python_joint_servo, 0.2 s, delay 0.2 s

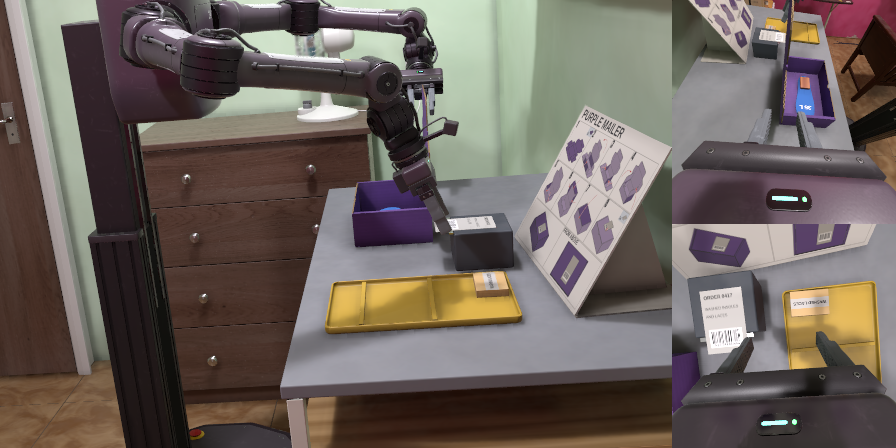R joints 77 60 -89 89 -58 -17 115, 594 -334 122, 39 0 -92, -2 -100 0, 91. L joints 86 46 -96 53 -73 57 12, 587 245 225, -3 -81 -59, -100 1 3, 36. Torso joints 840. Base. Camera 523 -1803 567, -8 95 -29, 99 6 -9
right.servo_j([1.339, 1.039, -1.560, 1.546, -1.010, -0.296, 2.012])
right.gripper.move(0.091)
left.servo_j([1.508, 0.796, -1.676, 0.920, -1.280, 0.991, 0.209])
left.gripper.move(0.036)
torso.move(0.840)
base.move(0.000, 0.000, 0.000)

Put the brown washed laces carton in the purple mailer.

right.servo_j([1.322, 0.888, -1.565, 1.121, -0.953, -0.147, 1.786])
right.gripper.move(0.094)
left.servo_j([1.508, 0.795, -1.677, 0.918, -1.280, 0.993, 0.208])
